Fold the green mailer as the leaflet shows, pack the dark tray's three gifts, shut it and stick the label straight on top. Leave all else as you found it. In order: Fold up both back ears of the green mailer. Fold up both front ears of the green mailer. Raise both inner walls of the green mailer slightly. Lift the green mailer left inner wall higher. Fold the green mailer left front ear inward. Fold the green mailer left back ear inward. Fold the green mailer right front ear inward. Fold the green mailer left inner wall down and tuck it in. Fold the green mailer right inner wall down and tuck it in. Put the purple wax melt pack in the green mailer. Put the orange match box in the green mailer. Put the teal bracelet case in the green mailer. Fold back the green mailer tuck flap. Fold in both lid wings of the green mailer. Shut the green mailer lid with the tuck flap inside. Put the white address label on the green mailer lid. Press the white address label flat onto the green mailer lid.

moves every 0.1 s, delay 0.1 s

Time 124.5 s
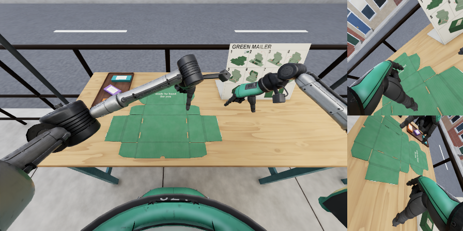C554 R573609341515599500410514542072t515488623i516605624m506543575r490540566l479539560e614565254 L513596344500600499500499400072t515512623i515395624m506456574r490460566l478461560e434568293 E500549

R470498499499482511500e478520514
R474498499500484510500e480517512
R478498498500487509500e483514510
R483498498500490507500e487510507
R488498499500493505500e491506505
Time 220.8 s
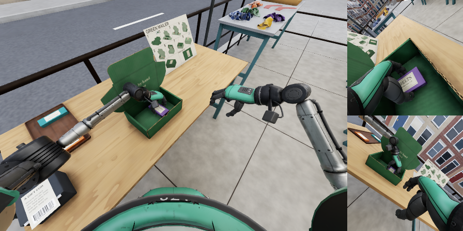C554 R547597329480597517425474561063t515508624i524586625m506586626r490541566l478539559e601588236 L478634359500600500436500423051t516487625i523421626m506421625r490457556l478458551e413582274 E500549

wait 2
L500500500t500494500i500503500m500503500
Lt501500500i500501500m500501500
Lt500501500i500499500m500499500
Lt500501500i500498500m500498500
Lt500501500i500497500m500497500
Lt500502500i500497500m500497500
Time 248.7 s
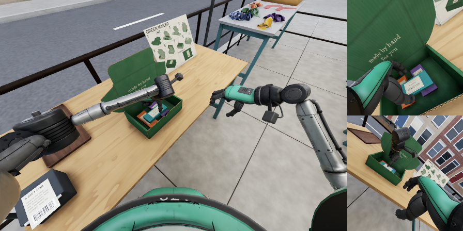C553 R547597329480597517425474561063t515508624i524586625m506586626r490541566l478539559e601588236 L475616350501600502574501433066t515494625i524413626m506413626r490460565l478461559e420569288 E500549

L512477487507515500500
L512485486507516500500
L512488486507516500500
L512489486507516500500
L512490486508515499500
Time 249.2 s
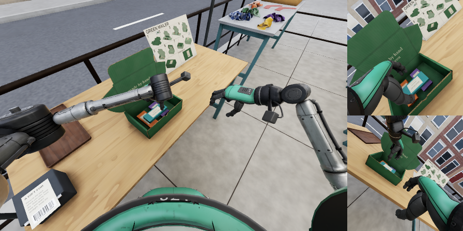C553 R547597329480597517425474561063t515508624i524586625m506586626r490541566l478539559e601588236 L481603344503599513554510416066t515494625i524413626m506413626r490460566l478461560e413565287 E500549

L512490486508516499500
L512490486507516499500
L512490486507516500500e487493495
L511491487507515500500
L507494492505510500500
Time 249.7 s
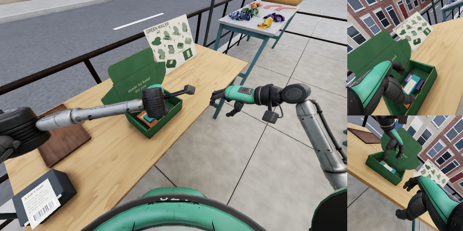C553 R547597329480597517425474561063t515508624i524586625m506586626r490541566l478539559e601588236 L487598337509596525529522407066t515494625i524413626m506413626r490460566l479461560e406563284 E500549

hold
hold
hold
L500500500
hold
B501496505
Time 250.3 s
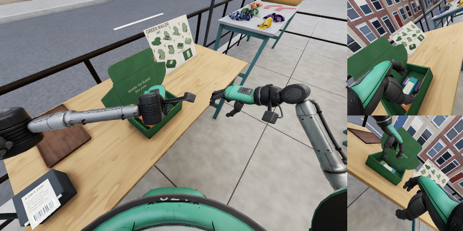C553 R547597329480597517425474561063t515508624i524586625m506586626r490541566l478539559e601588236 L489597335511595529520526406066t515494625i524413626m506413626r490460566l479461560e404563283 E500549

B502490515
B504482527
B507475538
B509468547
B511462556
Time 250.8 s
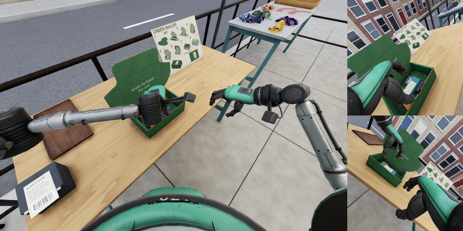C553 R547597329480597517425474561063t515508624i524586625m506586626r490541566l478539559e600588234 L489597336511595529521526406066t515494625i524413626m506413626r490460566l479461560e404563285 E500549

B512457564
B514452572
B515449577
B516447580
B516446582
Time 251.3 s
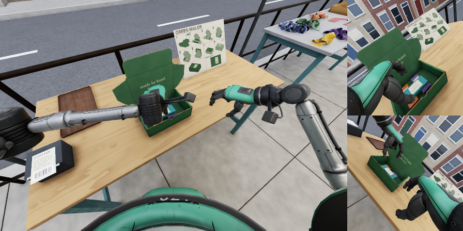C553 R547597329480597517425474561063t515508624i524586625m506586626r490541566l478539559e599588232 L489597336511595529520526406066t515494625i524413626m506413626r490460566l479461560e403563286 E500549

B517445583
B517446582
B516447579
B514450575
B513454570
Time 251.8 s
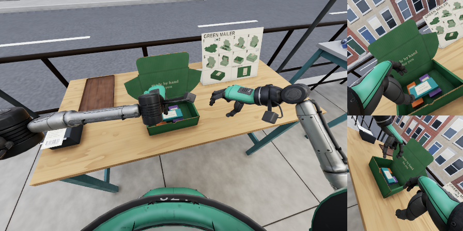C553 R547597329480597517425474561063t515508624i524586625m506586626r490541566l478539559e599588232 L489597335511595529520526406066t515494625i524413626m506413626r490460566l479461560e403563285 E500549

B512459563
B510464554
B508470544
B506477534
B504484524
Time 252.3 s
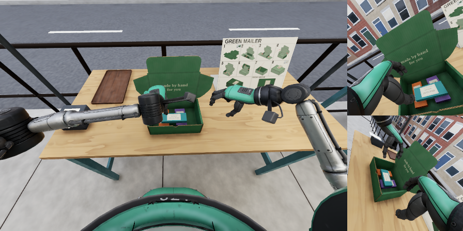C554 R547597329480597516425474561063t515508624i524586625m506586626r490541566l478539559e600588234 L489597335511595529520526406066t515494625i524413626m506413626r490460566l479461560e403563284 E500549

B502492513
hold
hold
hold
hold
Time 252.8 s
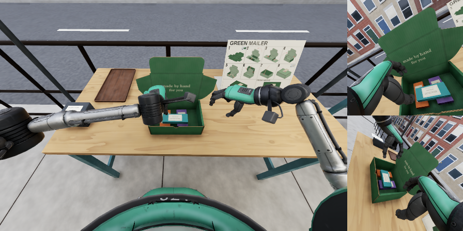C553 R547597329480597517425474561063t515508624i524586625m506586626r490541566l478539559e602588236 L489597335511595529521526406066t515494625i524413626m506413626r490460566l479461560e405563283 E500549

hold
R497502503500495500500t500504500i500496500m500497500 L504484503501503500500t500498500i500503500m500503500
R493504506500490500500t500509500i500491500m500491500 L507468507502505500500t500492500i500508500m500509500
R492505508500488500500t500512500i500487500m500488500 L509460509503506500500t500489500i500511500m500512500
R493506507500488500500t500511500i500488500m500488500 L509461509503506500500t500489500i500511500m500512500e503483510
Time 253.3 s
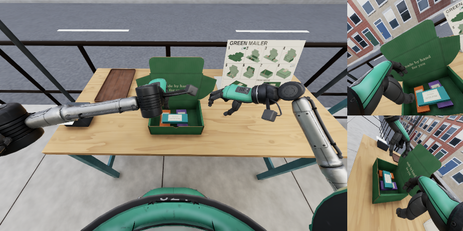C553 R545598331479597515420474554052t515513624i524580625m506580626r490541566l478539559e601588239 L491588337513595530516528405057t515490625i524418626m506418626r490460566l479461560e405561285 E500549

R493506507500487500500t500510500i500495500m500494500 L509461508503507500500t500490500i500511500m500511500
R492506507500487500500t500502500i500495500m500494500 L509460508502507501500t500491500i500506500m500506500
R492505507500488500500t500503500 L509461508502506501500t500497500i500505500m500504500
R492505507500488500500i500499500m500498499 L509461510503506500500t500496500
R492506507500488500500t500508498i500497499m500496498r500500499l501500499 L511463513502505500500t500497499i499504499m500503499r500500499l500500499e508483510
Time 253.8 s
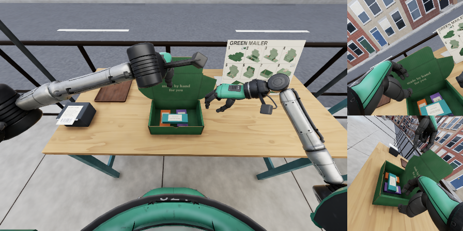C553 R541601334476597509410474535031t515523624i524569625m506569626r490541566l478539559e599587248 L496568342515593532505532405032t515477625i524431626m506431626r490460566l479461560e407552290 E500549

R492506507500488500500t500501500i500499500m500499500r500499500l501500500 L512466518502504500500t500498500i500501500m500500499r500499500l501500500e511482511
R492506507500488500500t500505499i500497500m500497500r500500499l500500499 L514473525501503500500r500500501e515486511
R492507507500488500500t500498501i500501501m501502501r500500501l500500501 L513482531i500499500m500499500r500500501e517490510
R492508507500487500500 L509493536e515495508
R492510507500488500500 L504503537e510500505
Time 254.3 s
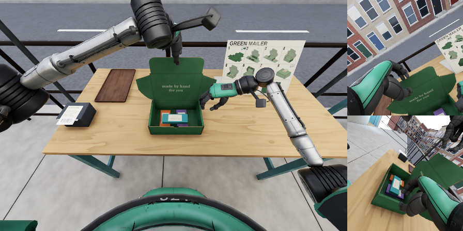C553 R537605338474597504404474514026t515527624i524568625m506567625r490540566l479539559e594587258 L503555354517593533499534406029t515475625i524432625m506431625r490460566l479461560e414545295 E500549

R493517506500490500500 L500512524
R495523504500493500500 L499516509
R498525502500496500500 L499518501
R500524500 L500518499
R500524500 L500518499
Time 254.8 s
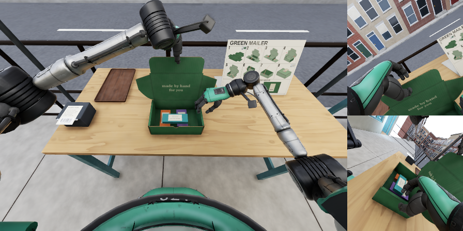C553 R534615340474597500403474500028t515526624i524569626m507569625r490540566l479539560e590586264 L503561363517593533500534406029t515475625i523432625m506431625r490460566l479461560e417547296 E500549

R500523500 L500517499
R500514500 L500511500
hold
hold
hold
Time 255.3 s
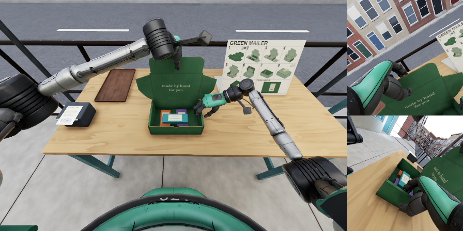C553 R534623340474597500403474500028t515526624i524569626m507569625r490540566l479539560e588588263 L503567362517593533500534406029t515475625i523432625m506431625r490460566l479461560e416550295 E500549

hold
hold
hold
L499499500
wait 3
Rt500505500i500494500m500495500 Lt500494499i500504500m500504500
L500500500
Rt500505500i500493500m500495500 Lt500494500i500504500m500504500
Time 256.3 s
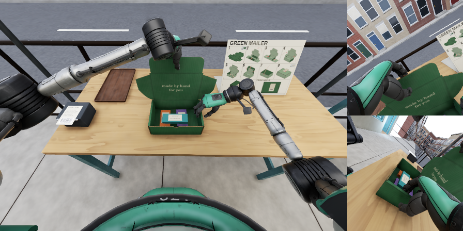C553 R534622340474597500403474500027t515526625i524568626m507568625r490540566l479539560e588588263 L503567363517593533500534406027t515474625i523433625m506432625r490460566l479461560e416550295 E500549

Rt500505500i500493500m500495500 Li500504500m500504500
Rt500504500i500499499m500495500 Lt500497500i500504500m500504500
Rt500504500m500494500 Lt500496500i500504500m500504500
Rt500505500m500499500 Lt500495500i500504500m500504500
Rt500505500 Li500504500m500504500
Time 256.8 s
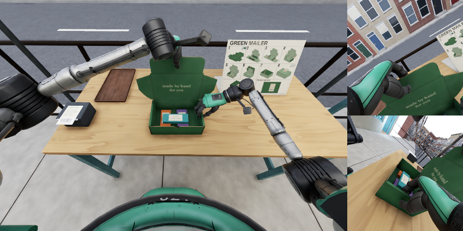C553 R534622340474597500403474500013t515534625i524562625m507561626r490540566l479539560e588588263 L503567363517593533500534406013t515467624i524439625m506439625r490460566l479461560e416550295 E500549

Rt500505500 Lt500496500i500505500m500505500
Rt500505500i500501500 Lt500495500i500505500m500505500
Rt500505498i500499500m499495498 Li500505500m500505500
Rt501516493i499493498m499490495r500500497l500500498 Lt500495500i500502500m500505500
Rt503525488i498487496m499484493l501500497 Lt500494498i499503499m500502499r500500499
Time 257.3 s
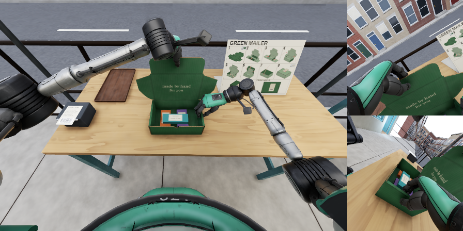C553 R534622340474597500403474500008t515539625i524563625m507562626r490540566l479539560e588588263 L503567363517593533500534406002t515462625i524445626m506445625r490460566l479461560e416550295 E500549

Rt504528486i498487495m499483492r500500497 Lt501482493i498509496m500506496r500500497l500500498
Rr500500497l501501497 Lt503472486i497514493m499512492l500500497
Rr500500497 Lt504470485i497515493m499513492r500500497
Rr500500497l500500498 Li496516493m498514492r500500497l501500497
Rt503527487r500500497l500500498 Lt503472486r500500497
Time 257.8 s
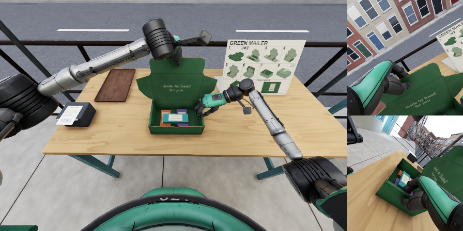C553 R534623340474597500403474500004t516541624i524560624m507560625r490540562l479540556e588588263 L503567363517593533500534406000t516459624i525446625m507446625r490460563l479461557e416550295 E500549

Lr500500497l500500498
Rr500501497l500501498 Lr500500497l500500498
hold
Lm496514492r500499497l500499498
Rr499501498l500501498
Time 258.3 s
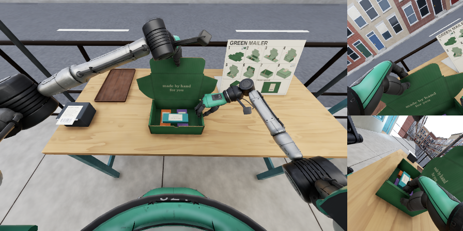C553 R534623340474597500403474500004t516541624i524560624m507560625r490541558l479541553e588588263 L503567363517593533500534406000t516459624i524446625m509447625r490460559l479461554e416550295 E500549

hold
L500500496505500500500r499499499l500499499
L499501490511500500500
L499503484516500500500e488507492
L500504483518500500500r500499499l500499499
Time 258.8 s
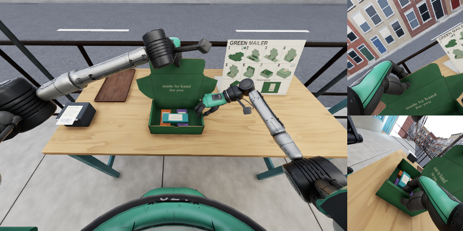C554 R534622340474597500403474500004t516541624i524561624m507560625r490542556l478541551e588588263 L503567360517589542500543410000t516459624i524446625m506446625r490459557l478459552e414551294 E500549

L500506484519500500500
L500509484518500500500
L500511485518500500500
L499513487518500500500
L499516488518500500500e498514492
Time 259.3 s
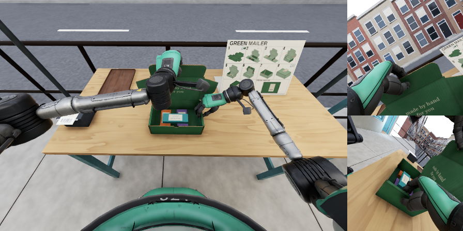C553 R534623340474597500403474500004t515541624i524560624m507560625r490542556l478541551e588588263 L503569353518570569500570429000t516458624i524445626m506446625r490458556l478458551e410558289 E500549

L500519490518499501500e500514493
L500521492518499501500e502515493
L500523494517500501500t503475488i496519492m498517491r500499500e503516493
L500525496517500501500e504516494
L500526497517500501500e507515496
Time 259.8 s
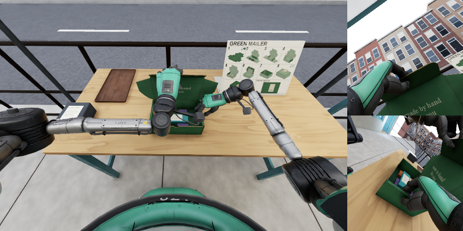C553 R534623340474597500403474500004t515541624i524560624m507560625r490542556l478541551e588588263 L503574349517544588500590456000t517457623i529445626m508445625r490458556l478458551e410565286 E500549

L501524498517500500500
L501524499517500501500t502472486i491515493
L501520500513500501500
L501514501506500501500
hold
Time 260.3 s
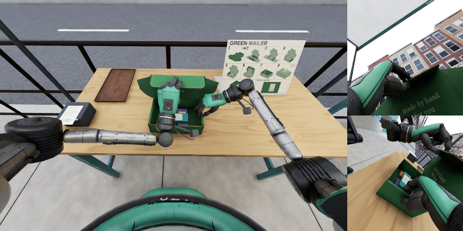C553 R534623340474597500403474500004t516541624i524561625m507560625r490542556l478541551e588588263 L503581347517516597501599483000t517459624i528447625m509446625r490457556l478458551e414571284 E500549

hold
hold
L501510503500500501500t501485494i495508497m497509496
L501513504502500501500t501500500i500501500m500501500
L501516506502500501500t500501500i501499500m500499500
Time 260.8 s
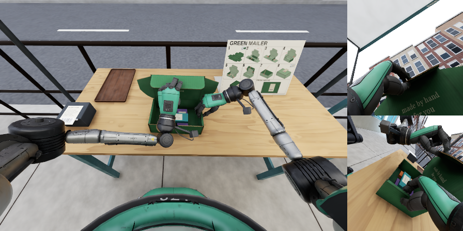C553 R534623340474597500403474500004t516541624i524561625m507560625r490542556l478541551e588588263 L503582348518513598501599487000t517459624i527446626m509445625r490457556l478458551e415572284 E500549

L501515506502500501500t500502500i501500499m501500499
L501513506503500501500t500502500i499500499m500500499
L501513505504500501500t500502500i499500499m500500499
L501513505504500501500t499508499i499493499m499496498r500501502l501502502
L501512505503500501500t498515499i496486499m498491498r500502506l500501503
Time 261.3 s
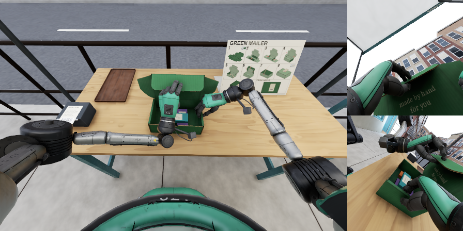C553 R534623340474597500403474500004t516541624i524561625m507560625r490542556l478541551e588588263 L503588350518505598501600494009t517464625i529441626m511438626r490457556l478458551e418575284 E500549

L501509504t498511500i495488498m496491498r500501505l501502506
Lt499506500i495492498m496495498r500501503l500501504
Li495498499m496500499r500500502
L499501501500499500500i496501500m497504499r500500502l500500502
Li498503500m498506499r500500502
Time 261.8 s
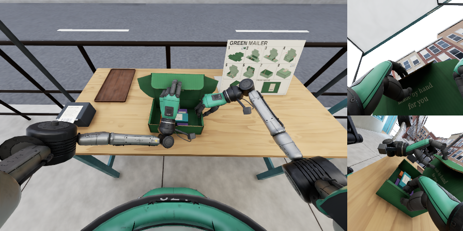C553 R534623340474597500403474500004t516541624i524561625m507560625r490542556l478541551e588588263 L503590350518503598500600497036t515475624i522425624m506425625r490459562l478460557e420576284 E500549

Li499504500m499507499r500500502
Rt502526487i498487495r500501500 Li500505500m499508499r500500502l500500501
Li499505500r500500502
Li499505500m500508499
Li500504500m500508499r500501501l501500501
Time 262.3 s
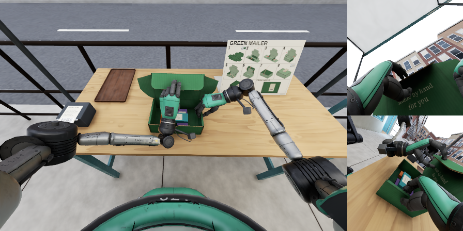C553 R534623340474597500403474500004t516541624i524561625m507560625r490542556l478541551e588588263 L503590350518503598500600497032t515476624i521429625m504428625r490459565l478460559e421576284 E500549

Li501504500m500508499
Rt501519492i499491497m499489495 L497499499497500500500t500503500i501500500m500504499
Rt500506498i500497499m500497499 L492488489489502500500i501498500m501503499e476487498
Rt500499500i500501500m500501500 L485476479481505501500i502497501e457477494
Rt500499500i500501500m500501500 L472474476478510500500m501502499e442468484
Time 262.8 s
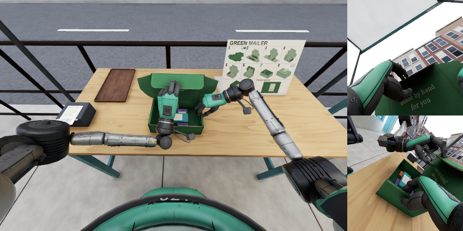C553 R534623340474597500403474500006t516540624i524561625m507560626r490542556l478541551e588588263 L501587347520512597500599488033t515478624i522430625m505430625r490460566l479460560e417574283 E500549

R500495499500501500500t500498500i499502500m500501500 L462480480479513499500i502499500m501501499e436463474
R503477500498503500500t500498500i500502500m500502500 L459485487480513496500m502500499e441461468
R507461500495507500500t500491500i500506500m500506499r500499502l500499501 L462490493479511495500m502499500e451462465
R512462500492514501500t499485500i500512500m499512499r500499504l500499503 L464492498478509493500e460464463
R516475499489519501500t499486500i500510500m499509499l500499503 L466494501478507493500m500499500e467467462
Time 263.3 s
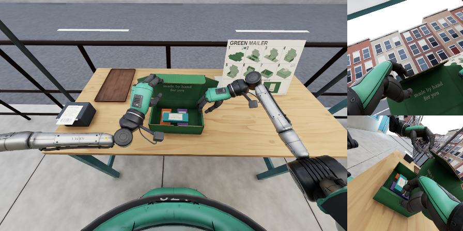C553 R536612340474596498404474508017t516534624i524567625m507566625r490542557l478541551e590587263 L484579339540545580498587451034t515478624i524429625m507430625r490460566l479460560e388556270 E500549

R518484499487520501500i500505500m499505500r500499506l501499506 L467496503478506492500m499500500e473470463
R519486501487521501500t500496500i500499500l500500504 L468496505478506492500m499500500
R518488500487521501500m500499500r500499505l500500503 L469498508477505491500
R519487500487521501500m500499500r500500502l500500502 L470499511478503489500
R518488500487521502500r500500502 L473500515479501488500m500499500
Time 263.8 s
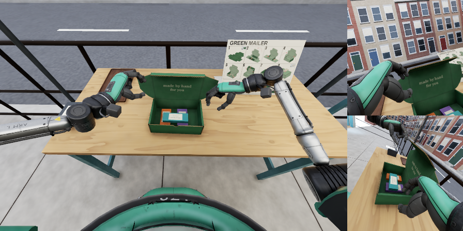C553 R545603339469594487415479548036t515522624i524573625m506572625r490540565l478540557e596585258 L467579341555565552503561421035t515478624i524428625m507429625r490460566l479460560e374541252 E500549

R517488502488521502500 L476501518479499487500
R515488504489521503500 L478501522480497487500
R514487506490521505500l501499501 L479503524480496486500
R511487508491521508500 L481504524480495486500
R509487511492521509500 L483505524481495486500
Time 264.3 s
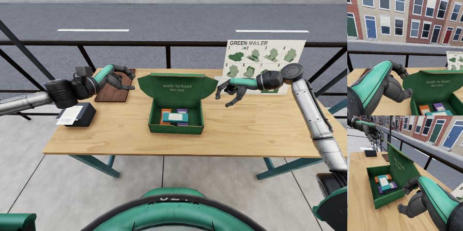C553 R553597341457588482441488580036t515522624i524573625m506572625r490540566l479539559e601583254 L456580351570564530517526405035t515478624i524428625m507428625r490460566l479460560e373536249 E500549

R507487512493520510500 L491509524482495487500
R505487513495520511500 L498512522485495489500
R504487515495521511500 L502508513491497494500
R504487515495521512500 L501503504
R504487513496521512500
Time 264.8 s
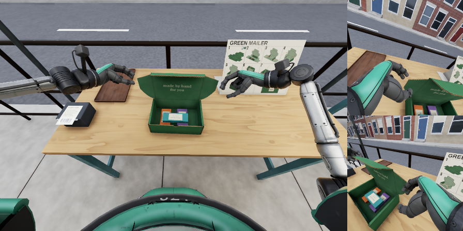C554 R555590348436576492477490597035t515522624i524573625m506572625r490540566l479539560e600585250 L453583360579557521526499403035t515478624i524428625m507428625r490460566l479460560e376531259 E500549

R503488513496521511500
R503488513495521511500
R501489514495520511500
R494495515496519511500
R488500514497516509500
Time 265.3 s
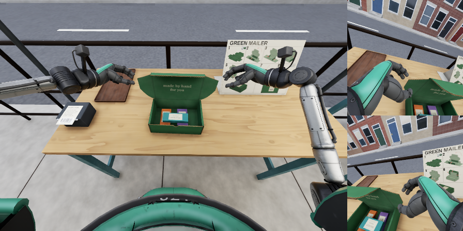C553 R556583356423562513515497599035t515522624i524573625m506572625r490540566l479539560e597589248 L453584360579558521526499403035t515478624i524428625m507428625r490460566l479460560e377531259 E500549

R491502508498509505500 Le501495502
hold
R500500500
hold
hold
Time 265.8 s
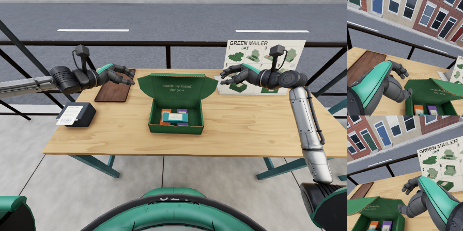C553 R553583360421557521526501597035t515522624i524573625m506572625r490540566l479539560e593591249 L453584360579558521526499403035t515478624i524428625m507428625r490460566l479460560e377530259 E500549

R499500500i500501500 L501500501
R495504500500501500500t500504500i500496500m500495500 L506504503500501500500t500495500i500504500m500504500
R490508500501502500500 L512508505500502500500
R488510500501502500500t500504500m500495500 L516510506501502500500i500504500m500504500
R487510500501502500500t500504500i500496500m500495500 L517510507501502500500t500497500i500504500m500504500
R487510500501502500500m500495500 L516510507501502500500t500497500i500504500m500504500
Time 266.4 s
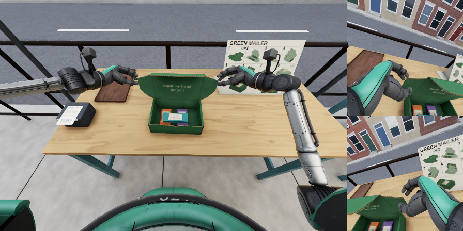C553 R550586360421557523528500596028t515526624i524569625m506567625r490540566l479539560e591593248 L458586362580557519524500403027t515474624i524432625m507432625r490460566l479460560e379532263 E500549

R488509500501502500500t500503500i500496500m500495500 L515509506501502500500t500497500i500504500m500499500
R493506500t500503500i500496500m500495500 L509506503t500496500i500505500
Rt500504500m500495500 Lt500496500i500505500
Ri500496500m500495500 L500499500i500505500
Rt500504500i500496500m500495500 Lt500496500i500505500
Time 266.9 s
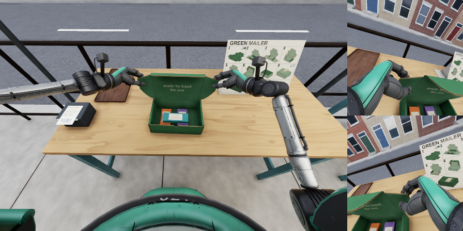C553 R546590360422557525530499595016t515530624i524563625m506560625r490540566l479539560e588595246 L463590364580557518521501402019t515469624i524439625m507432625r490460566l479460560e381537268 E500549

Rt500504500i500496500m500499500 Li500505500
Rt500504500i500496500 Lt500496500i500505500
Rt500504500i500496500 Lt499496500i500505500
R500500499500501500500t500504500i500496500m500501500 L501500499500499500500i500501500
R499500496500507500500t500504500i500496500 L502501495500493500500t500496500
